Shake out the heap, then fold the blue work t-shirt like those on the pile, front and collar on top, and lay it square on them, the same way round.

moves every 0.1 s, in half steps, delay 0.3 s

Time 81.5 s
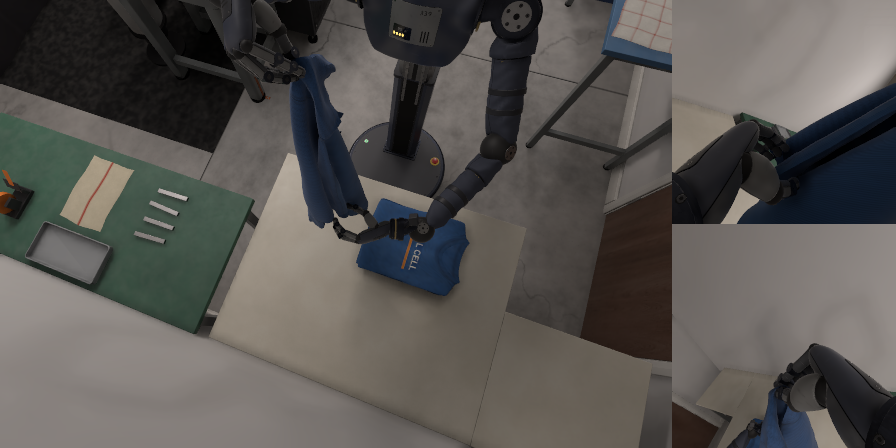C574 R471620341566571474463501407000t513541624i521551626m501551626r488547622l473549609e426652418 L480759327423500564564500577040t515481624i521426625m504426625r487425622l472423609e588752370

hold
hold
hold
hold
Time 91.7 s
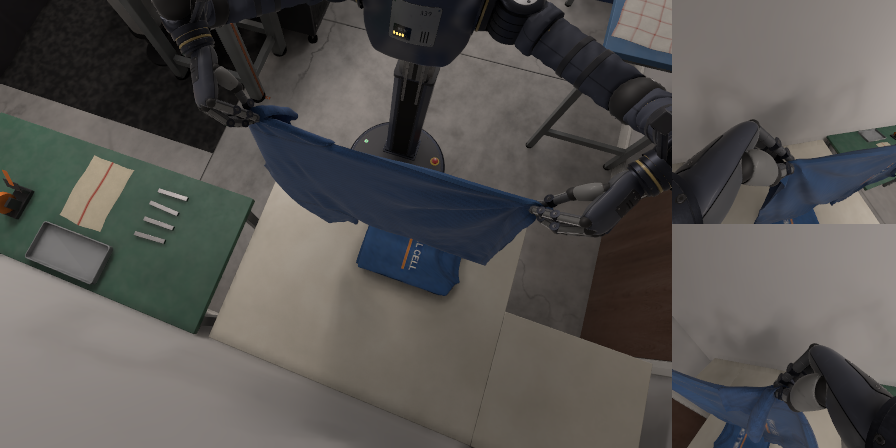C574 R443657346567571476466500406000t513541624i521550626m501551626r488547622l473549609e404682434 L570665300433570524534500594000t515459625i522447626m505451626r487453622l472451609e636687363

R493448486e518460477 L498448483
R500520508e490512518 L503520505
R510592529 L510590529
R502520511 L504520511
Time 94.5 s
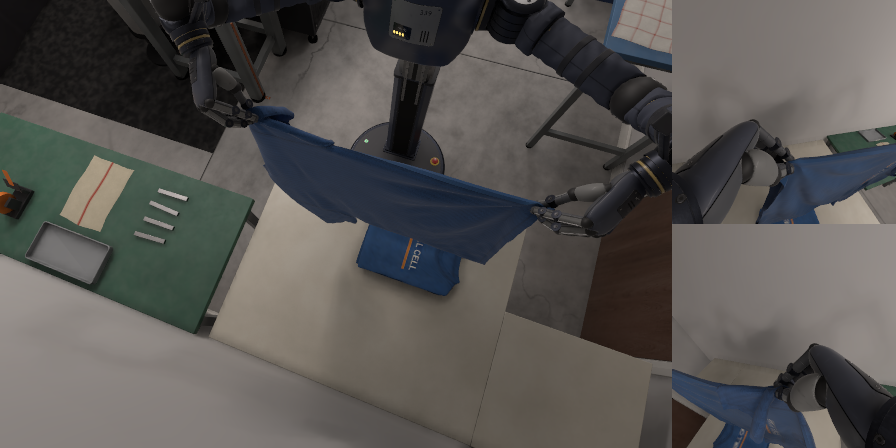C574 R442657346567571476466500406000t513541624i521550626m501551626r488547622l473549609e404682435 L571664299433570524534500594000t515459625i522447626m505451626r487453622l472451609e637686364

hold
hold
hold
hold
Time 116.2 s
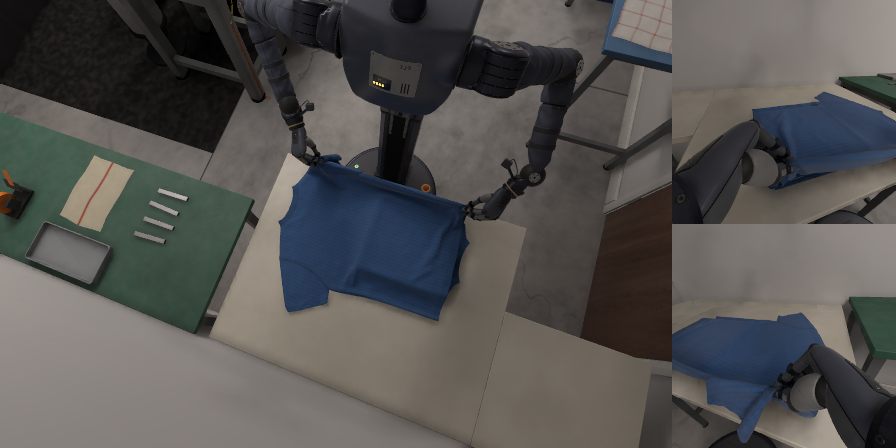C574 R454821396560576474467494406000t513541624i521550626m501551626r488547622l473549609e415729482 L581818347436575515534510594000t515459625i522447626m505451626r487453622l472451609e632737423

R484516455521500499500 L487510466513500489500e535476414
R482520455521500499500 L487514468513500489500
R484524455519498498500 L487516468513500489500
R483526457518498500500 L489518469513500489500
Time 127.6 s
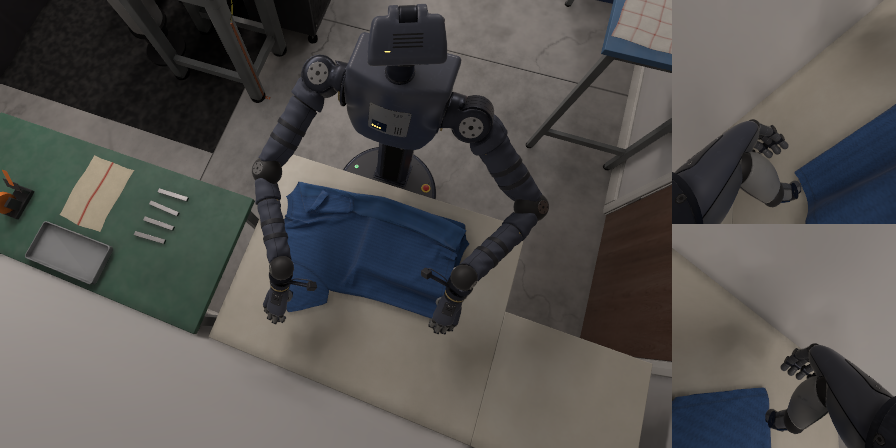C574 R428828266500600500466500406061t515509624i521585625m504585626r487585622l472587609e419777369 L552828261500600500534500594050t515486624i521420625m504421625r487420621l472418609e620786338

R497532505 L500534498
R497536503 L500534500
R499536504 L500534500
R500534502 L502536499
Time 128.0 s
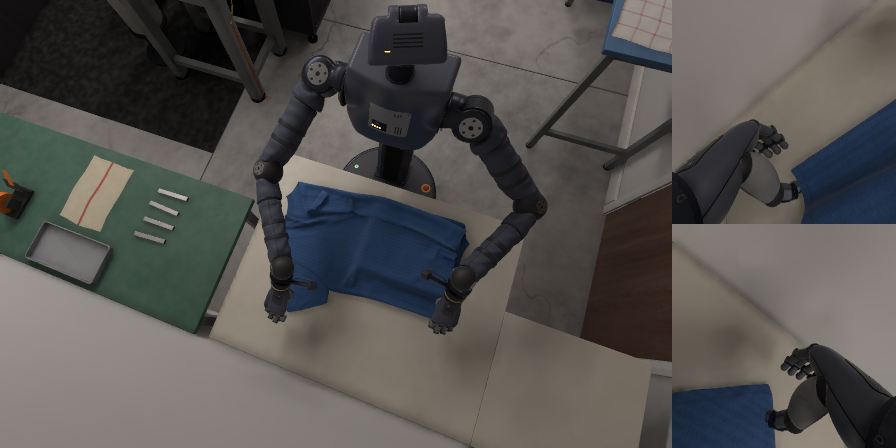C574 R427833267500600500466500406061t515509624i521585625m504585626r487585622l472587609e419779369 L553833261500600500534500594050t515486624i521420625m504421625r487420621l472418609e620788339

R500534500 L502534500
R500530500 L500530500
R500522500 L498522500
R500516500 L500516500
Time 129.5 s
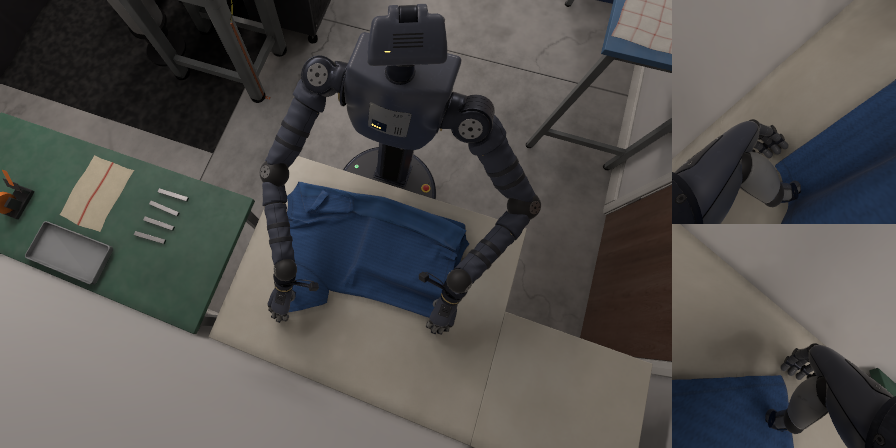C574 R427846268500600500466500406061t515509624i521585625m504585626r487585622l472587609e423784370 L553846261500600500534500594050t515486624i521420625m504421625r487420621l472418609e618792341

R500508500 L500510500
R500512500t500501501m500499500 L502512500
hold
R500514500 L500514500
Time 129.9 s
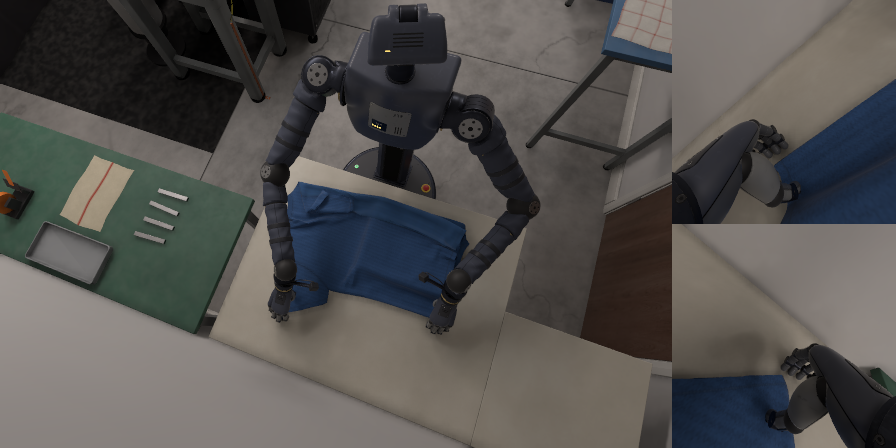C574 R427847268500600500466500406061t515509624i521585625m504585625r487585622l472587609e423784369 L553847260499600500534501594051t515486624i521420625m504421625r487420621l472418609e617793341

hold
hold
R500514502t500504500i500495500m500496500r500496500l500496500 L501512502t500496500i500504500m500504500r500504500l500504500
R501514504m500495500r500495500l500495500 L503512505t500495500i500505500r500505500l500505500
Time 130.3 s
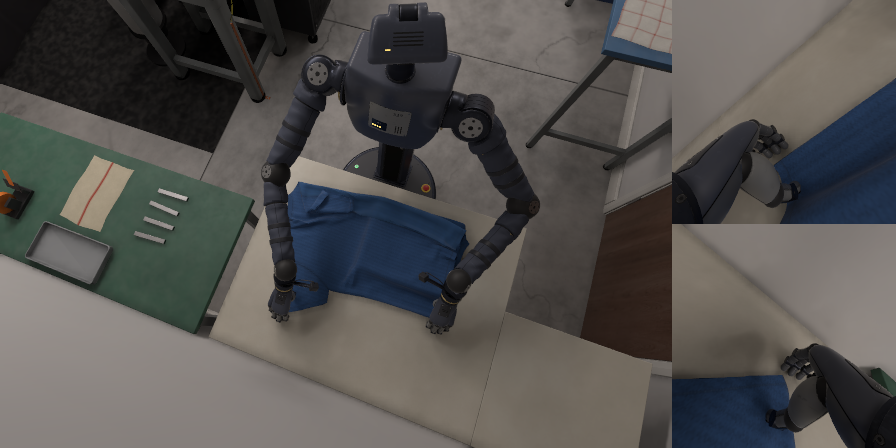C574 R427847268500600500466500406060t515509625i521585625m504584625r487585622l472587609e424784369 L553847261500600500534501594050t515486624i521420625m504421625r487420621l472418609e617793341

R501512506i500495500m500495500r500495500l500496500 L503512505i500505500m500505500r500505500l500505500
R501512506t501504500i500495500m500495500r500495500l500496500 L503512503t500496500i500504500m500505500r500505500l500505500
R501512506t501504500i500495500m500495500r500495500l500496500 L503510503i500504500m500504500r500505500l500505500
R501512506t501504500i500495500m500495500r500495500l500496500 L503510505t500497500i500504500m500504500r500505500l500505500
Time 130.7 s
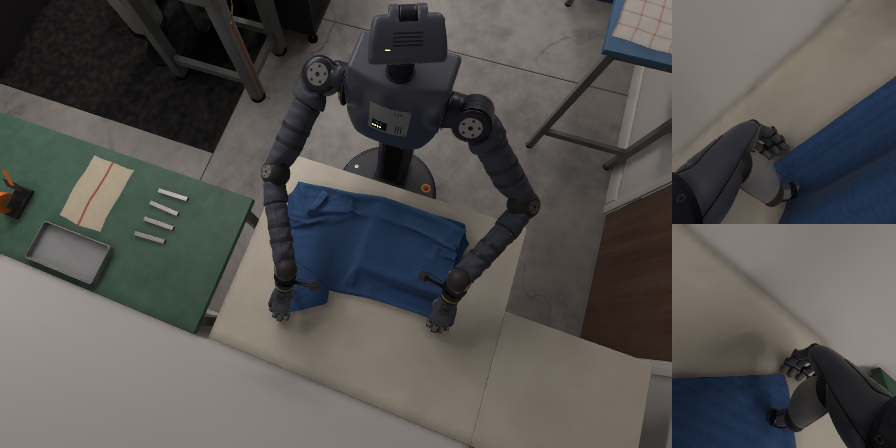C574 R427847268500600500466501406054t514511624i521580625m504580625r487581622l472583609e424784369 L553847261500600500534500594044t515483624i521424625m504424625r487424621l472422609e617793341

R501512506t501504500i500495500m500495500r500495500l500496500 Lt500497500i500504500m500504500r500505500l500505500
R501510506t501504500i500496500m500495500r500495500l500496500 L503510503i500504500m500504500r500505500l500505500
R499510506t501504500i500496500m500495500r500495500l500496500 L503508503t501497501i500504500m500504500r500505500l500505500
R499510504t501504500i500496500m500495500r500495500l500495500 L503508505i500504500m500504500r500505500l500505500
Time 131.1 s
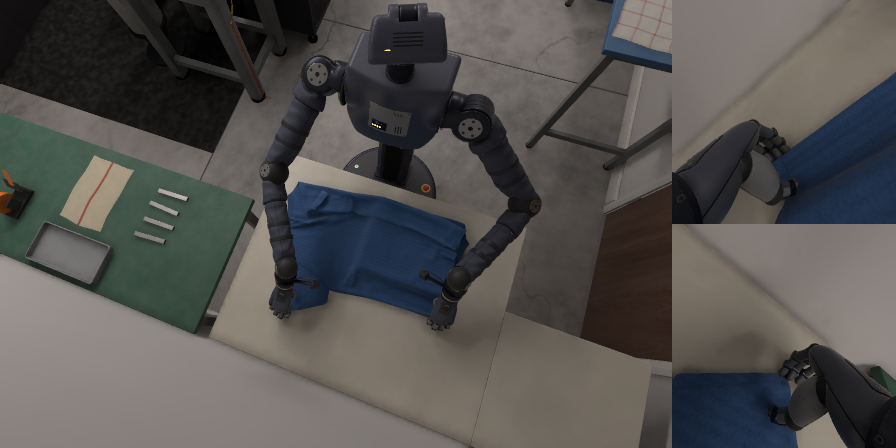C574 R428847270500600500466501406043t514516624i521574625m504574625r487575622l472578609e422785371 L553847262500600500534500594035t514479624i521430625m504430625r487430621l472429609e618793342

R501510504i500496500m500495500r500495500l500495500 L503508505t500497500i500504500m500504500r500505500l500505500
R501510506t500504500i500496500m500495500r500494500l500495500 L503508505t500496500i500504500m500504500r500505500l500505500
R501508506i500496500m500495499r500494500l500495500 L501508504i500504500m500504500r500505500l500505500
R501508506t500503501i500496500m500495500r500494500l500495500 L501508502t500497500i500504500m500505500r500505500l500505500
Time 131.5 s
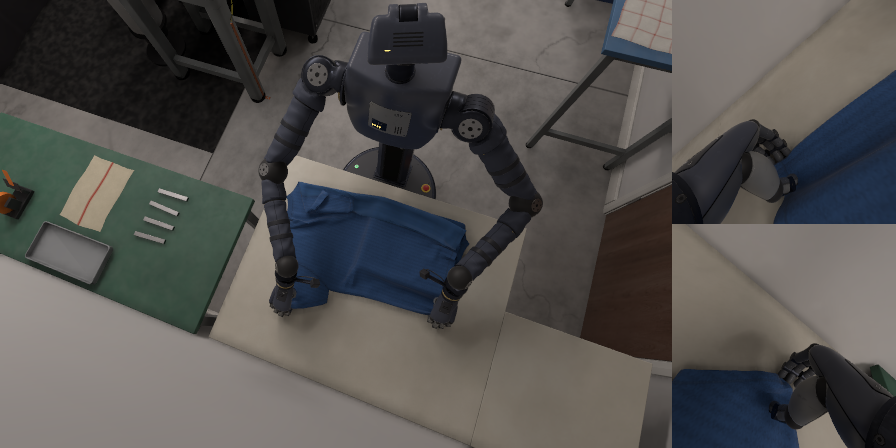C574 R428847271500600500466500406033t515520624i521569625m504568625r487568622l473572609e421785372 L554847263500600500534500594026t515475624i521435625m504435625r487437621l472435609e619792343

R501508506t500503501i500496500m500495500r500494500l500495500 L503506503t500497500i500504500m500505500r500505500l500505500
R501508506t500504500i500496500m500495500r500494500l500495500 L503506505t500497501i500505500m500505500r500505500l500506500
R501508506t500505500i500495500m500495500r500494500l500495500 L503506505t500497501i500505500m500505500r500505500l500506500
R501508506t500505500i500495500m500495500r500494500l500494500 Lt500497501i500505500m500505500r500505500l500506500
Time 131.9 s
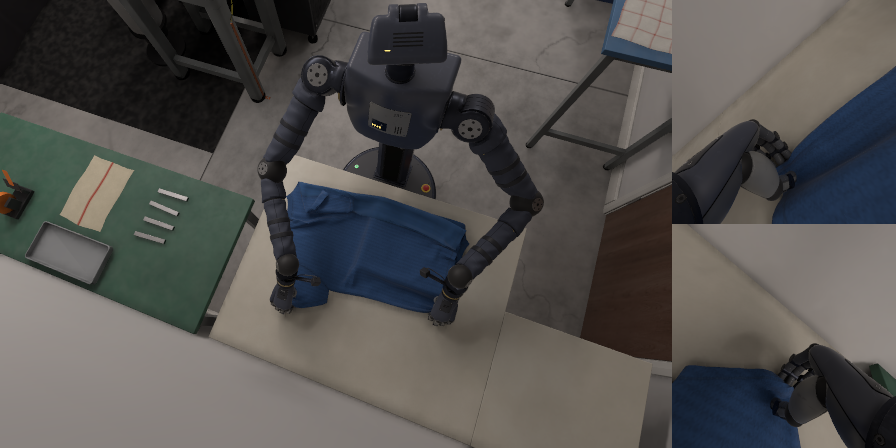C574 R428846272500600500466500406022t515525624i521564625m504561625r487561622l473565609e420786373 L554847264500600500534500594016t515471624i521440625m504441625r487443622l472442609e620792343

R501508504i500495500m500495500r500494500l500494500 L503506503t500495500i500505500m500505500r500505500l500505500
R499508504t500504500i500495500m500495500r500494500l500494500 L503506505t500494500i500506500m500505500r500504500
Rt500505500i500495500m500495500r500495499l500494500 Lt500494500i500506499m500506500
Ri500495500m500495500l500494500 Lt500493500i500507498m500506499
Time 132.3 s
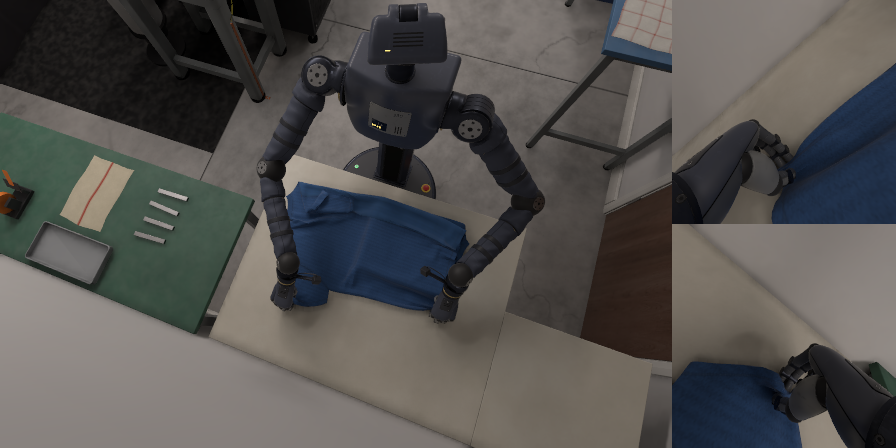C574 R429846273500600500466500406010t515531624i521558625m504555625r487553622l473558609e419786374 L554847265499600500534501594006t515467625i521445626m504446626r487450622l472449610e621792344

Rt500505500i500494499m500495499l500495500 Lt500490497i499507497m501504497
R498508500t500506500i500494499m500496499 Lt502476491i498515494m501509495
Rt501509497i500495498m500496498 Lt504464483i497522490m501513493
Rt503524491i499487495m501492496 Lt505461480i497524489m501514493
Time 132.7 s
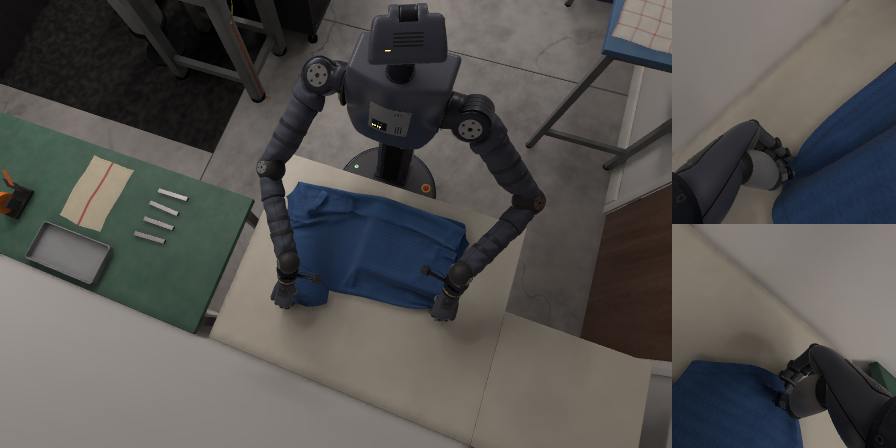C574 R429846274500600500466500406003t515534625i521553626m504550626r487547621l472551610e419786374 L554846266499600499534501594002t515465626i522447626m503449627r487453622l472451609e621792344

Rt505535484i498481491m501488494
Rt505536482i497480490m502488493
hold
hold
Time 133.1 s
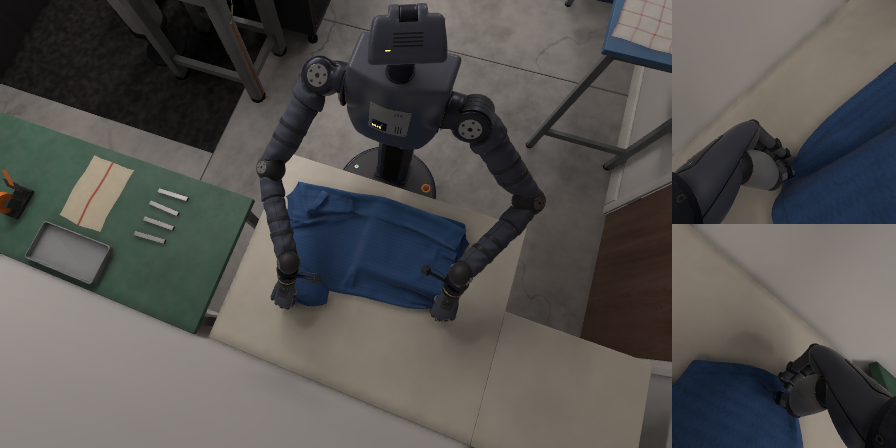C574 R429846274500600500466500406000t515536624i522550626m504549626r487547621l472549610e419786374 L555846266499600499534501594000t516464625i522448626m506449627r487453622l472451609e621792344

Rt505534483
hold
R498504501 L500506500
R500496502i497479490e492492500 L500500500502500499500
R500484502502498499500 L499492498
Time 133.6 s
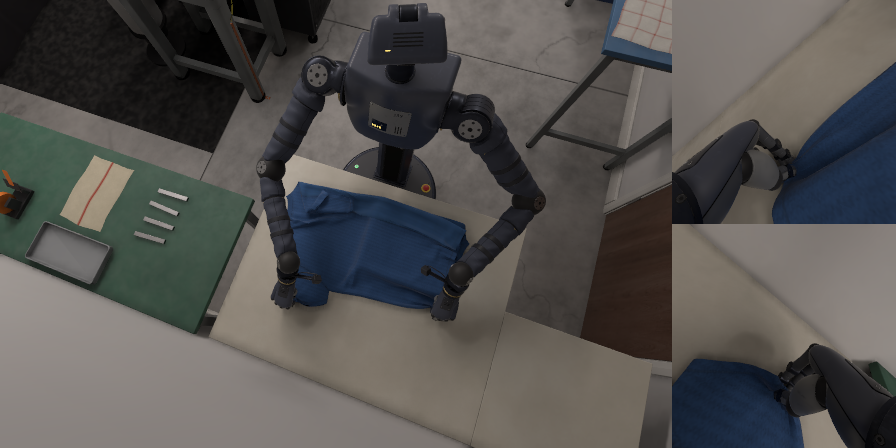C574 R429847274500600500466500406000t515538624i522551626m502547625r487547621l472549610e419786374 L555846266499600499534501594000t517464625i522449626m509449627r487453622l472451609e621792344

R501464504507498497500 L499480496502500499500
R504450511509500498500 L499470496504500499500
R505444515509500498500 L499464498505500497500
R506444518509500496500 L500466500505500497500
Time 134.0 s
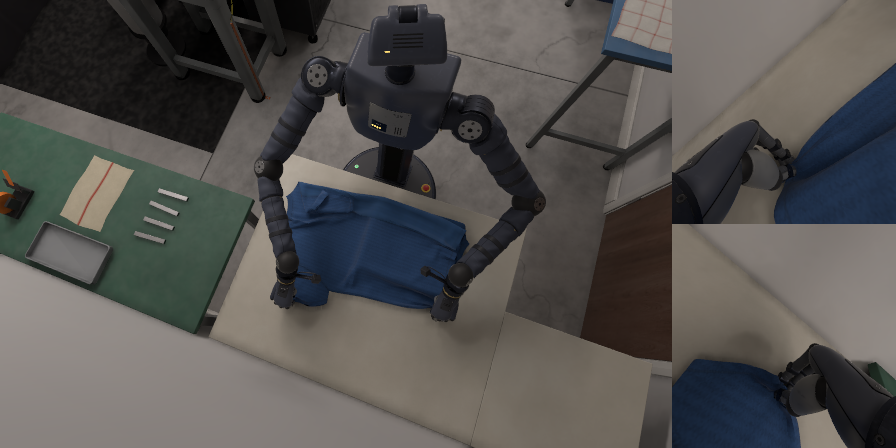C574 R429844274501600502467502406000t515539624i522551626m502547625r487547621l472549610e418785375 L554845265500600501534499594000t517464625i522449626m509449627r487453622l472451609e621791344

R508446520507500496500 L500468500504500499500
R509448525503500495500 L500470502504500501500
R509450531499500494500 L503470505501500502500
R512450538499500494500 L504472509501498502500
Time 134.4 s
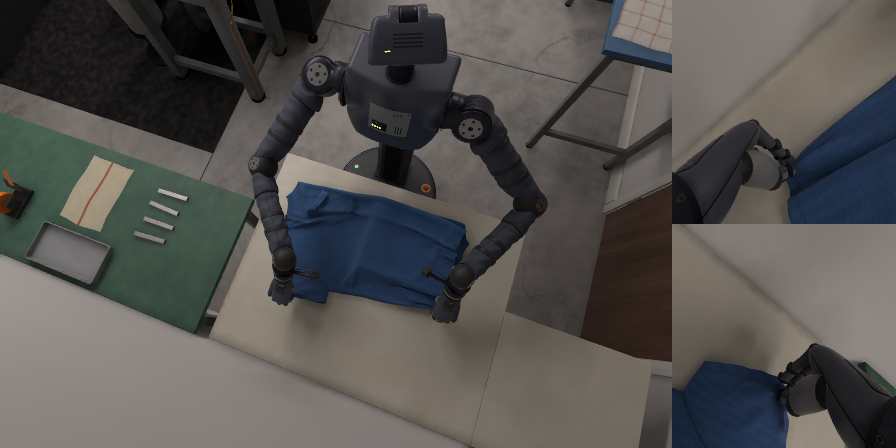C574 R430832278503600508467509406000t515538624i522551626m502547625r487547621l472549610e414781375 L554838265502600504534495594000t517464625i522449626m509449627r487453622l472451609e621789341

R515452542499502494500 L503474513501498504500
R516456545498502491500e468486530 L505476514501500504500
R516464547498500491500e470488532 L507478516
R515468549499500494500 L507480516501500502500
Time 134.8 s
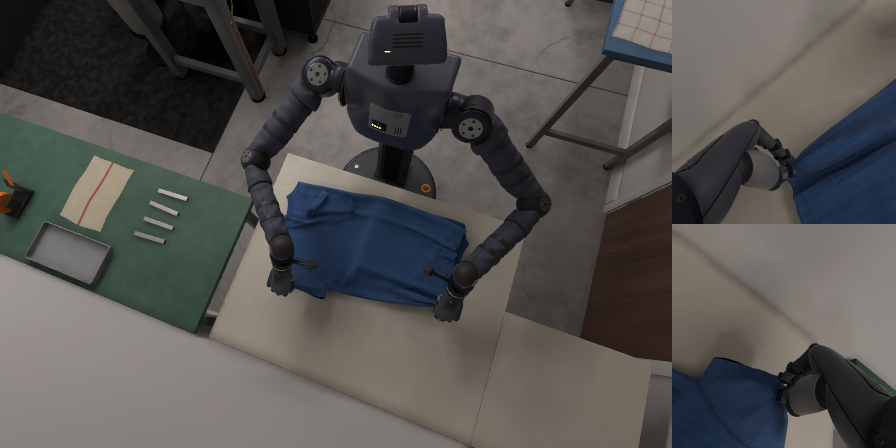C574 R433821285507599508467510406000t515538624i522551626m502547625r487547621l472549610e409778379 L555832266500600506533495594000t517464625i522449626m509449627r487453622l472451609e622787341

R517476551499500494500 L507486516501500504500
R517484551497500493500 L507490516501500504500
R519486552495500495500 L507490516499500504500
R518488554495500495500 L508490518499500506500
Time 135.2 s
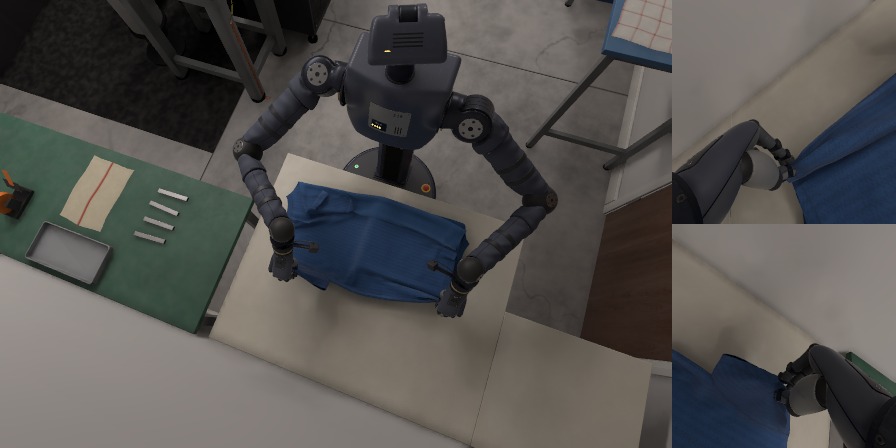C574 R437813296512599506466510406000t515538624i522551626m502547625r487547621l472549610e402776386 L556827270498600506534495594000t517464625i522449626m509449627r487453622l472451609e626784342

R520490556495500495500 L508494520499500506500
R519492558495500495500 L508494520497500503500
R520494556496500493500 L510494521497500503500
R519496552497500493500 L508496520499500504500
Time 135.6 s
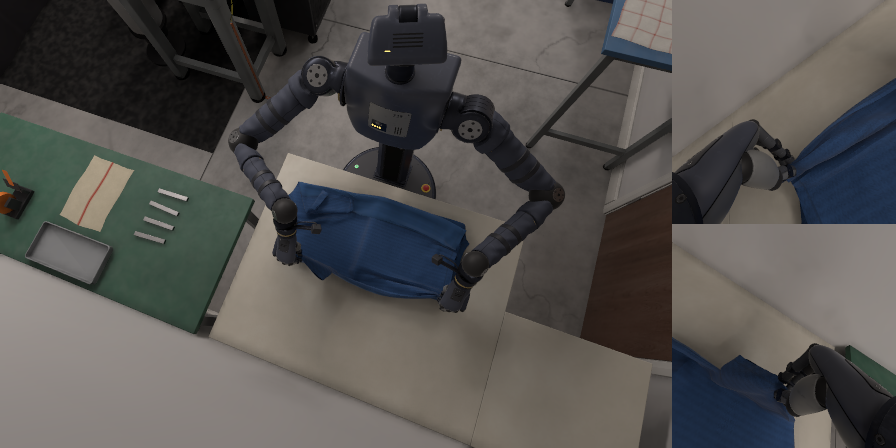C574 R441810307517599502466507406000t515539624i522551626m502547625r487547621l472549610e398777395 L558825274494600506534497594000t517464625i522449626m509449627r487453622l472451609e630781345

R513498540499500496500 L504498517
R510500529499500498500 L504500511500500502500
R505500514 L503500505
R501500504
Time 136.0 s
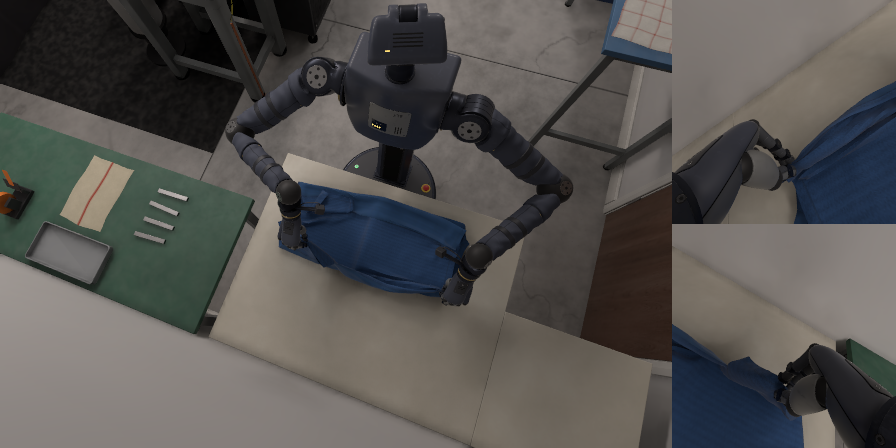C574 R445808319521598498467505406000t515539624i522551626m502547625r487547621l472549610e394778404 L559824278491600504534499594000t517464625i522449626m509449627r487453622l472451609e635777349

hold
hold
hold
R500502500
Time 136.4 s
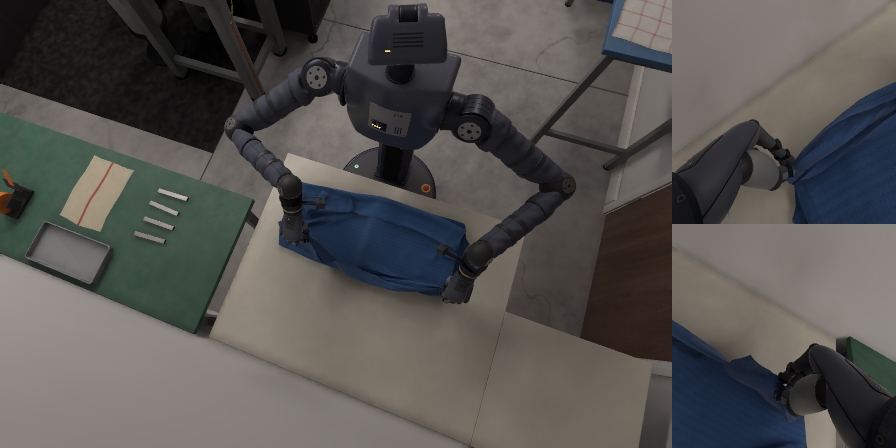C574 R446808322521598498467505406000t515539624i522551626m502547625r487547621l472549610e393778407 L559824279490599504534500594000t517464625i522449626m509449627r487453622l472451609e636776350

Re498492501 L500502500e502492500
Re499486504 Le500488500
Re501486504 Le500486502
Re503486507 Le497486503
Re503482507 Le497486505
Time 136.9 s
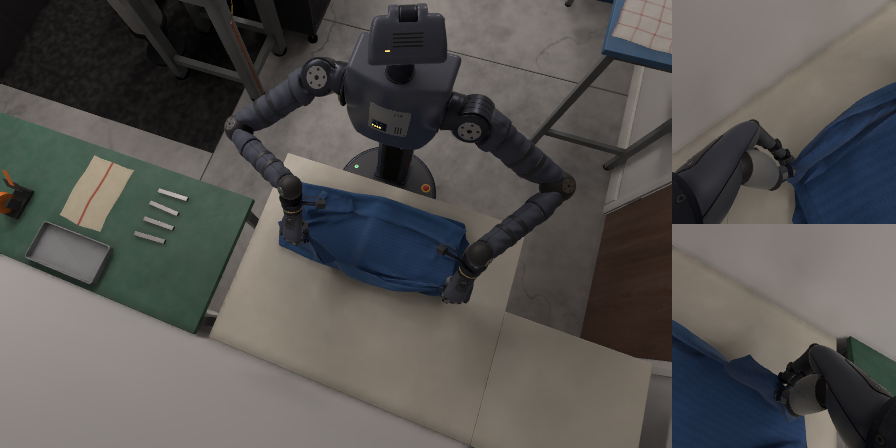C574 R446809322521598498467505406000t515539624i522551626m502547625r487547621l472549610e393777407 L559824279490599504534499594000t517464625i522449626m509449627r487453622l472451609e636775350

Re503480507 Le497482505
R500502500e504478509 Le495480505
Re506476510 Le494478507
Re506474510 Le492478506
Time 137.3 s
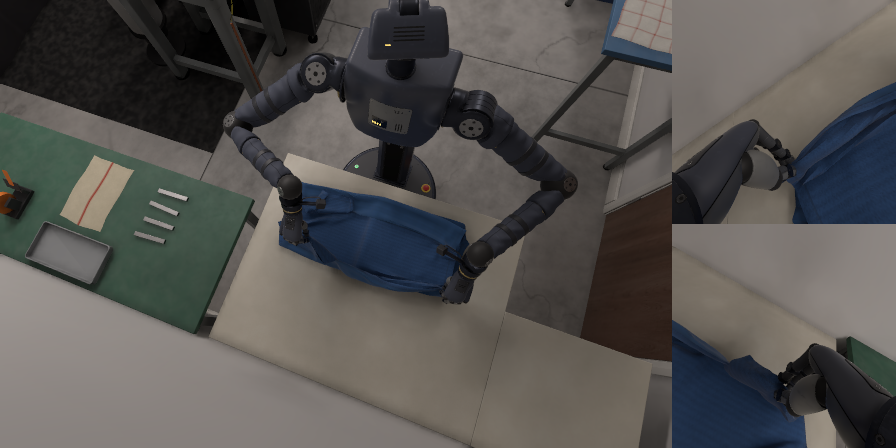C574 R446809322521598498467505406000t515539624i522551626m502547625r487547621l472549610e393774408 L559824279490599504534499594000t517464625i522449626m509449627r487453622l472451609e636772351

Re506472510 Le492478506
Re506472508 Le492478506
Re506474508 Le492478506
Re506474508 Le492478506
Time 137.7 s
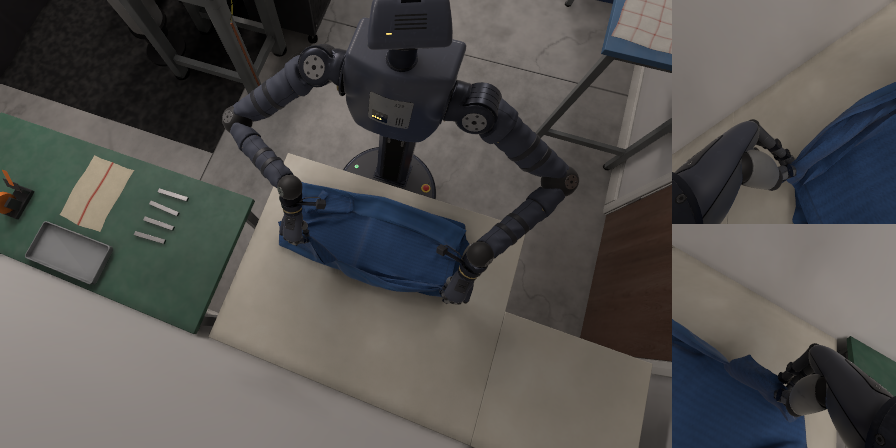C574 R446809322521598498467505406000t515539624i522551626m502547625r487547621l472549610e394768410 L559824279490599504534499594000t517464625i522449626m509449627r487453622l472451609e634767352

Re505474505 Le493480504
Re505478505 Le493482504
Re505480505 Le493484504
R500498500e505482503 Le493486504
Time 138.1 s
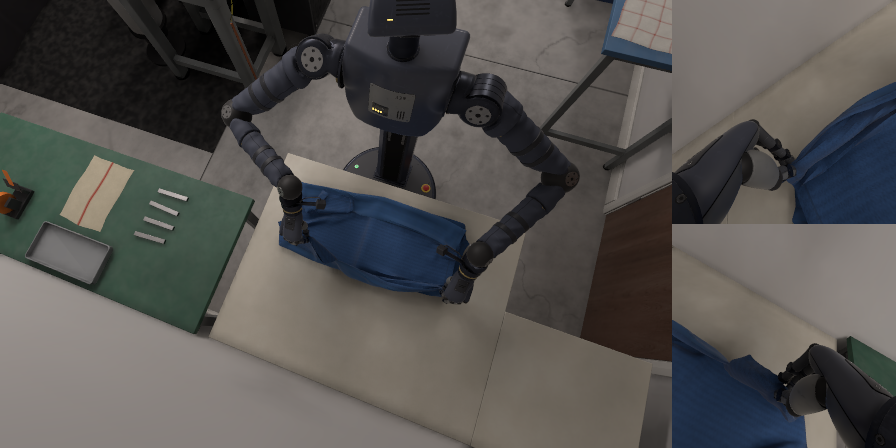C574 R446809322521598498467505406000t515539624i522551626m502547625r487547621l472549610e396762412 L559824279490599504534499594000t517464625i522449626m509449627r487453622l472451609e632763353

Re505486503 L502498500e495488503
Le497490503
R500498500
hold
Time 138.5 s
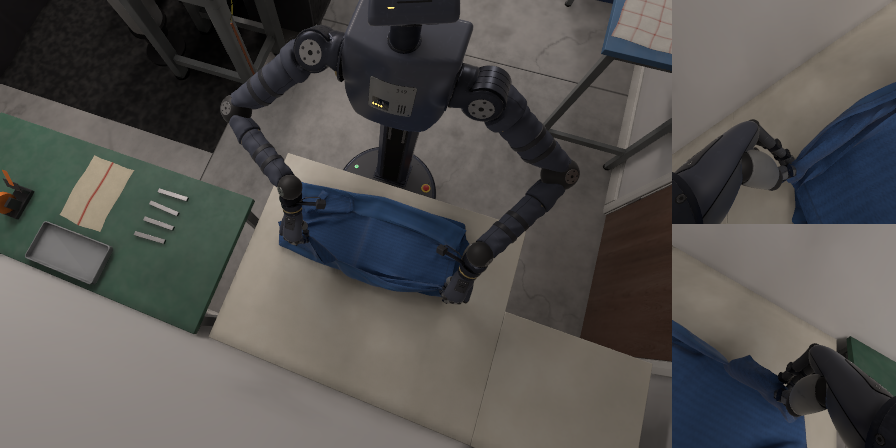C574 R446809321521598498467505406000t515539624i522551626m502547625r487547621l472549610e397758413 L559824279490599504534499594000t517464625i522449626m509449627r487453622l472451609e630759354

hold
hold
hold
R502500511498500500500 L501498502
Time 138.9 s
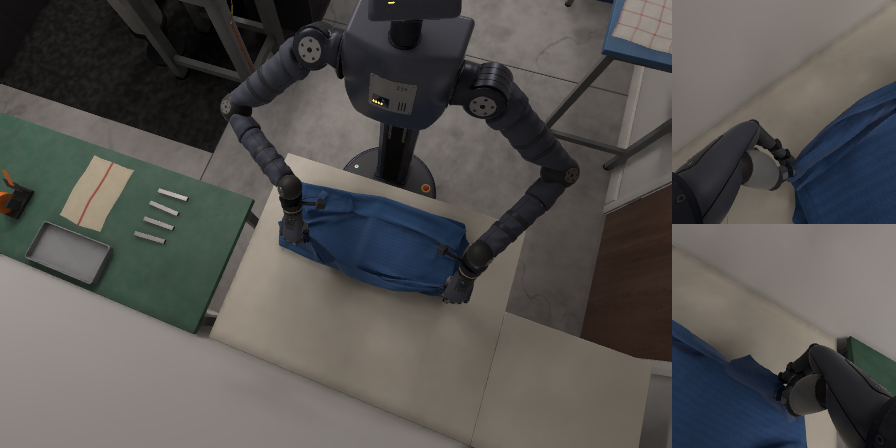C574 R446809322521598498467505406000t515539624i522551626m502547625r487547621l472549610e397757413 L559824279490599504534499594000t517464625i522449626m509449627r487453622l472451609e630758354

R503504521 L503498507498500501500
R507508532496500499500 L505500512497500503500
R509512539494500499500 L507500516497500503500
R510514545492500498500 L508502516495500503500
R511518548492500498500 L508502516495500503500
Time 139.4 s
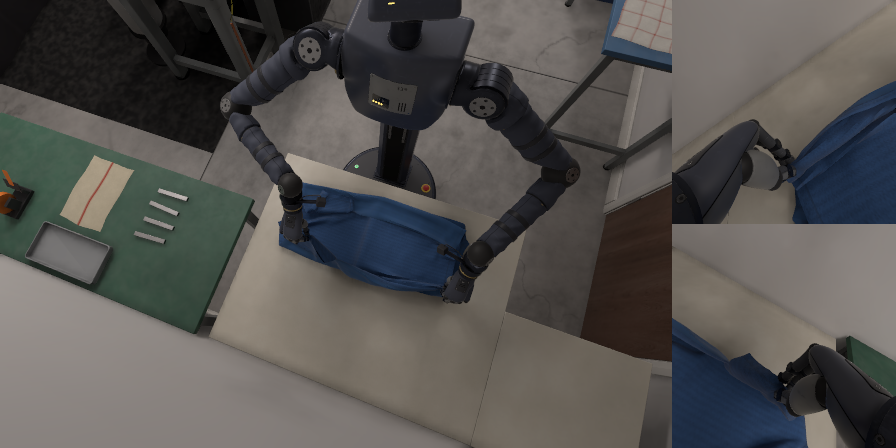C574 R446809324521598497467504406000t515539624i522551626m502547625r487547621l472549610e397757415 L560824280490599503534500594000t517464625i522449626m509449627r487453622l472451609e631757355

R511520548494500499500 L508502516495500503500
R512520546495500497500 L508504518497500503500
R512522544495500497500 L506506518497500503500
R512524544494500499500e501498537 L507506516497500503500
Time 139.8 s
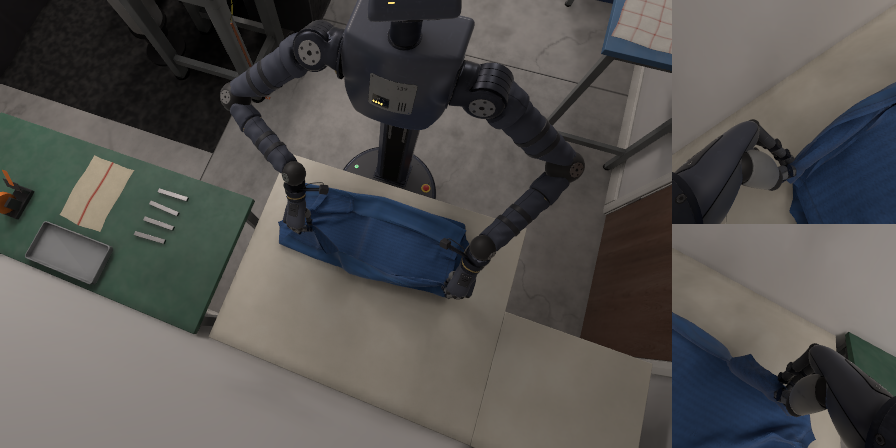C574 R448812333522597492467500406000t515539624i522551626m502547625r487547621l472549610e396757424 L561825283488599500534504594000t517464625i522449626m509449627r487453622l472451609e633756358

R513524542492500498500m503490494e502498535 L508506516495500503500
R513526542492500498500e504500536 L508506516495500505500
R515528541494500499500 L508508516495500505500
R516530539494500501500m502489494 L507510516495500503500
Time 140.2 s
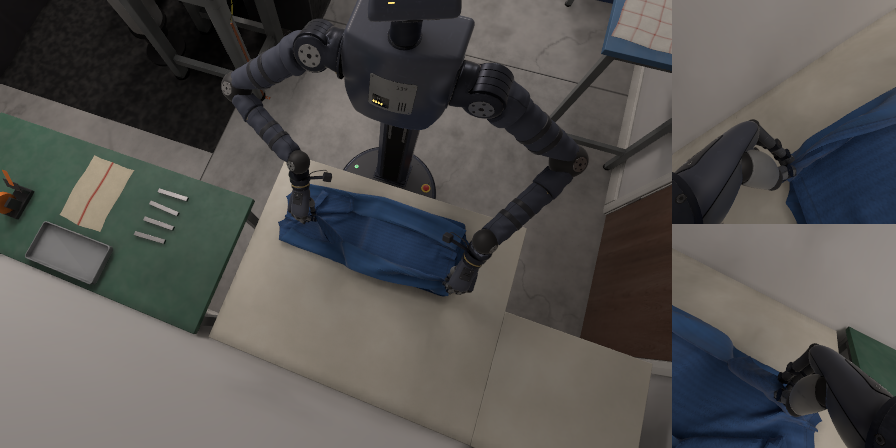C574 R451817343524596487467496406000t515539624i522551626m502547625r487547621l472549610e396757433 L563826287485599498534507594000t517464625i522449626m509449627r487453622l472451609e636755362

R514532538494500501500 L507512516495500503500
R512534536494500501500 L507514516497500505500
R513532534494500501500 L507514514497502505500
R513530532 L505512514495500503500
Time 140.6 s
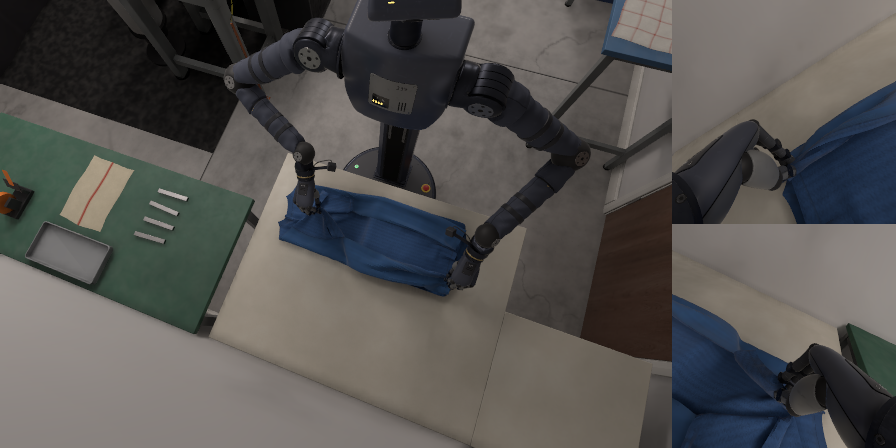C574 R454823351524595482466491406000t515539624i522551626m503548626r487547621l472549610e398758441 L564827290482598494533512594000t517464625i522448626m509449627r487453622l472451609e637755366

R511526523496500499500 L504510509
R507518514 L503508507498500501500
R502508509
R500502502
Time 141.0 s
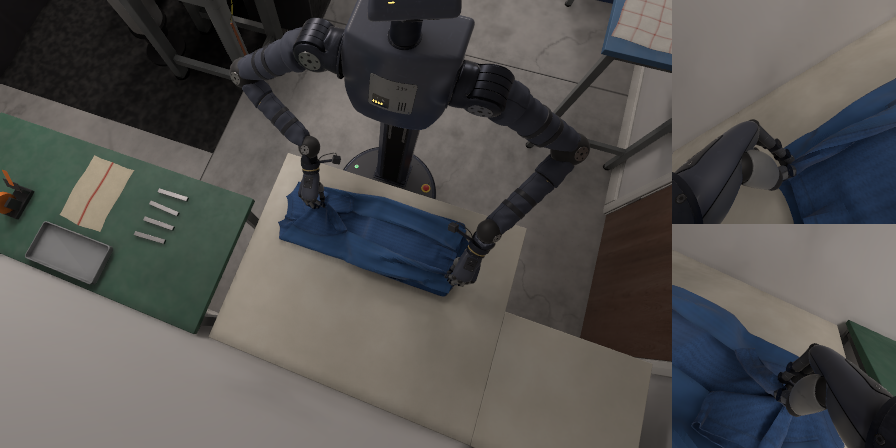C574 R457830359524595478466487407000t515539624i522551626m504548626r487547621l472549610e401760448 L566830293479597491533516593000t517464625i522448626m509449627r487453622l472451609e638756371

L500500500
R500500500
hold
hold
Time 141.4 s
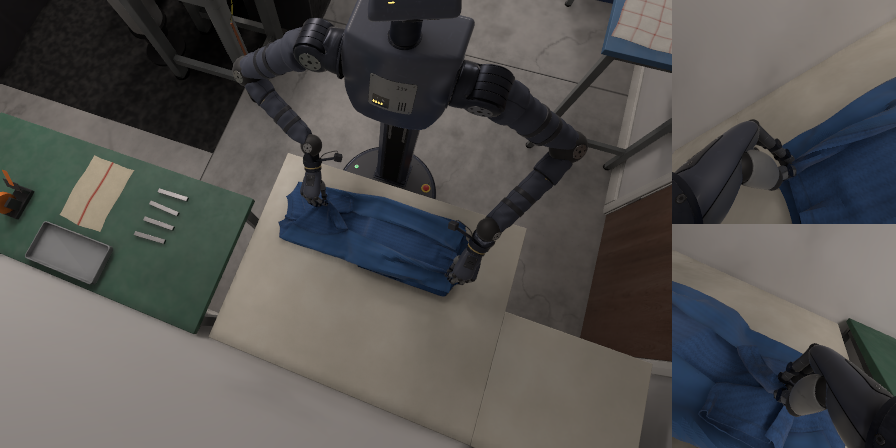C574 R458833361525594477467486407000t515539624i522551626m504548626r487547621l472549610e402761450 L566831294478597490533517593000t517464625i522448626m509449627r487453622l472451609e638757373

hold
L500498502
hold
L500500500
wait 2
R504504501497500503500 L498502500498500501500
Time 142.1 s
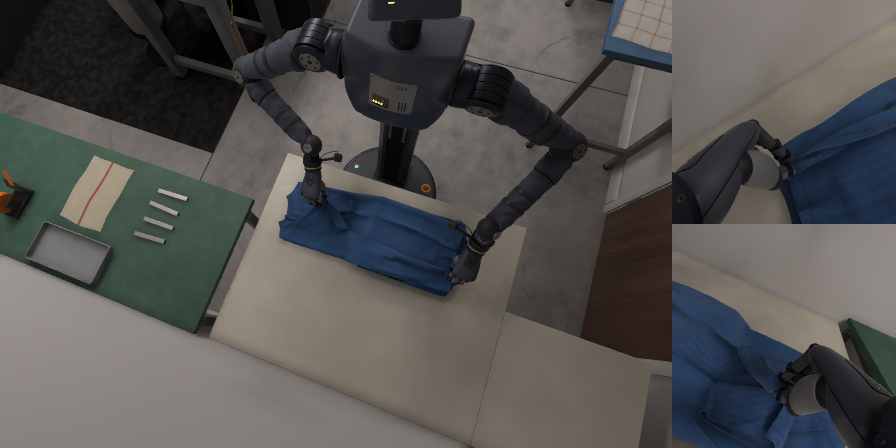C574 R458833361525594477466486407000t515539624i522551626m504548626r487547621l472549610e402761449 L566831294478597490533517593000t517464625i522448626m509449627r487453622l472451609e638757373

R506508501494500507500 L498504500495500503500
R507510504492502508500 L500504500495500503500
R507508504492502508500 L500504500494500501500
R508508502494500509500 L499504498494500501500
R506510501494500509500 L497504497495500503500
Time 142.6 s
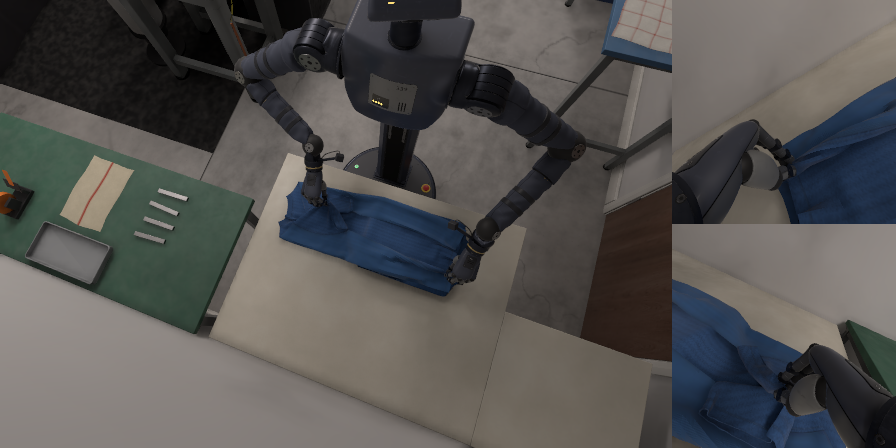C574 R458834361522594475467483407000t515539624i522551626m504548626r487547621l472549610e404763450 L566832294477597488533519592000t517464625i522448626m509449627r487453622l472451609e637758374

hold
L500502500498500500500
hold
hold
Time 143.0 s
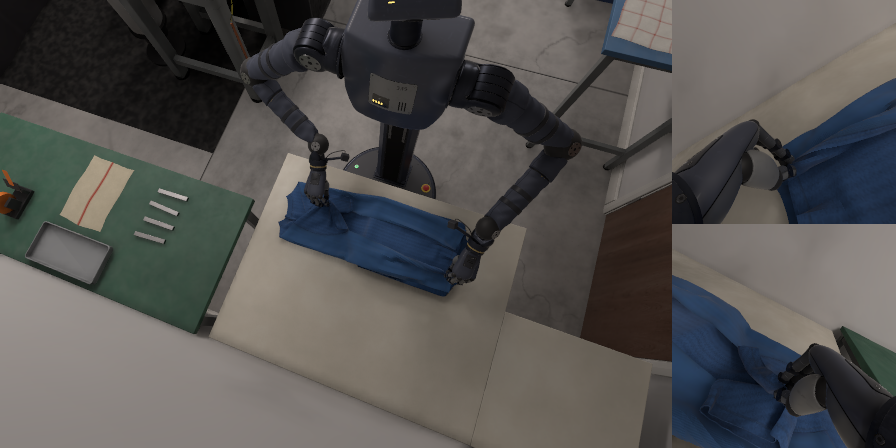C574 R459836361516594470468476408000t515539624i522551626m504548626r487547621l472549610e407766452 L565833293476596484533523592000t517464625i522448626m509449627r487453622l472451609e636761376

Li497522489
Rt504529486i497483492m501492495r500502501l499502500 L500498500t502466484i498518492m496511494r500498500l499497500
R500498500t501511495i498497497m500505498r499511501l498510501 Lt500485493i499503498m496501497r500489501l498490501
Rt500492500i499512500m500513500r500516501l499518501 L500498500t499506499i501489500m498488499r500485500l499483501
R500498500t500486501i499515500m501515500r500516500l500519500 Lt500512500i502485500m499485499r500484500l500484500
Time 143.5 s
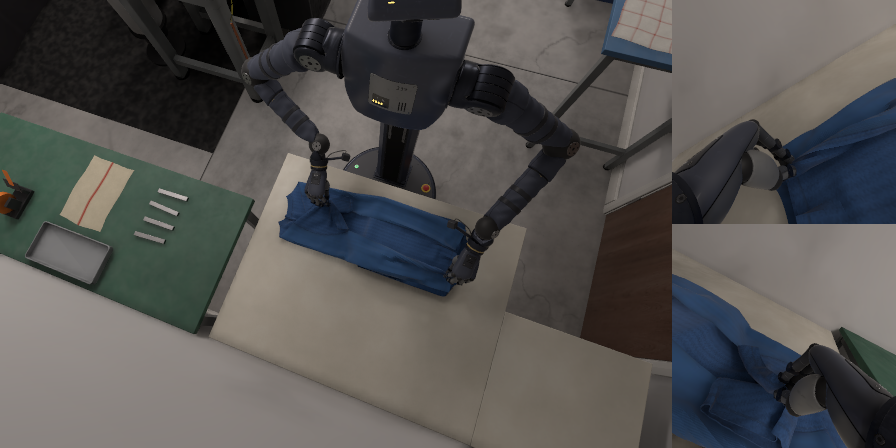C574 R460836361515594469468476409000t515539624i522551626m504548626r487547621l472549610e408767452 L565833293476596484533524591000t517464625i522448626m509449627r487453622l472451609e636761377

R500496500t500483502i499515499m501515500r501510499l501511499 L500498500t499514500i501484499m499486499l501490499
Rt500491501i500508500m500509500r500506499l501505499 Lt499508500i500492499r500493500l501494499
R500498500t500498500i500502500m500504500 L500498500m500498500
R500498500r500502500 L498496500i500501500
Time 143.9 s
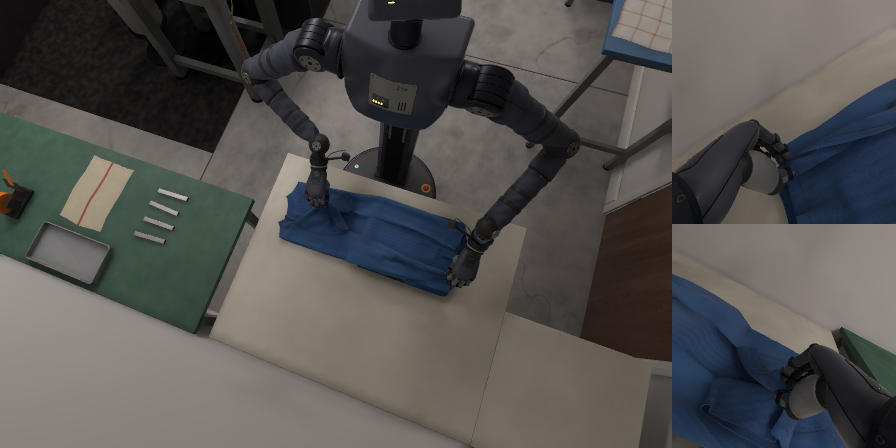C574 R460836361515594469468476409013t515533624i521562626m504560625r487562622l471566610e408766452 L565832293476596484533524591014t516467624i521439626m505438626r487438622l471435610e636761377

R500498500 Lt500499500
R500498500 L500498500
hold
hold
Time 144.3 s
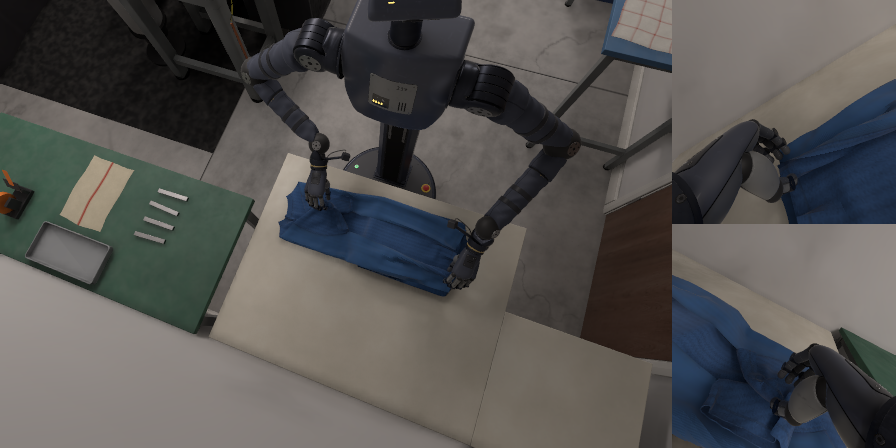C574 R460835361515594469468476409029t515525624i521569626m504569625r487568621l472571610e407766452 L565832293476596484533524591030t515476624i521431625m504431625r487431622l472430609e636761377

hold
R501490504 L501490502
R500476508 L504478507
R499464512e483478502 L508466510
R496456516501498502500e477470501 L508458510500502500500
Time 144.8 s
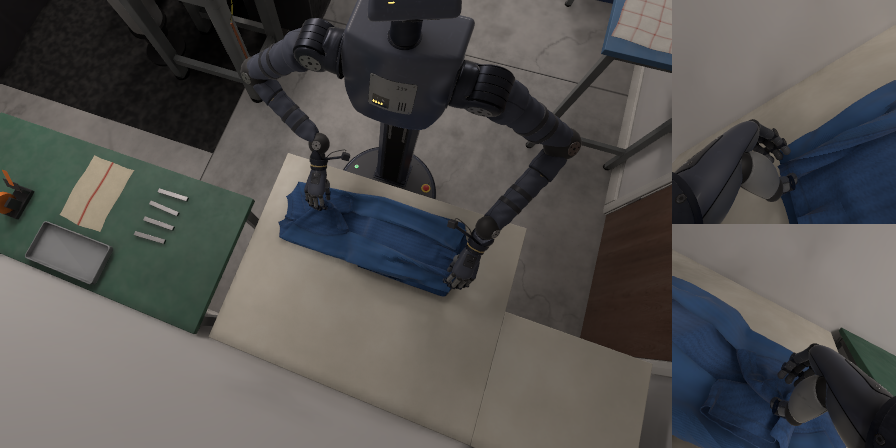C574 R460835361515594469468476409029t515525624i521569626m504569625r487569621l472571609e407766452 L565832293476596484533524591028t515474624i521432625m504432625r487431622l472429609e636761377

R489452512503490503500e466458498 L503452505503508497500
R484452508508482502500 L498450500506516493500
R480454508510476502500 L492450498506520491500
R477454509510474502500 L490452500506520491500
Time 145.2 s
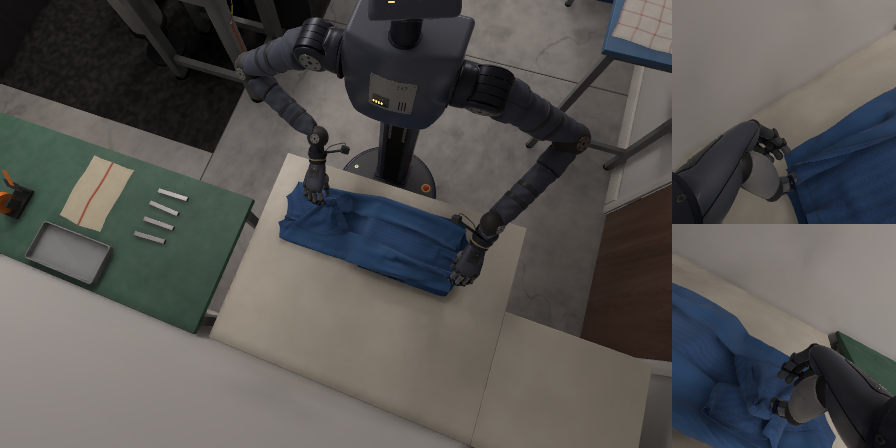C574 R459826364515594470469476408028t515525624i521569626m504569625r487569621l472571609e404762453 L567824295476596484534524591028t515474624i521432625m504432625r487431622l472429609e640756378

R474456512512472503500 L489452504506520491500
R474458514512472503500 L488452507506522491500
R472464514510476502500 L486458507506520491500
R473470512508478502500 L486464505506518491500
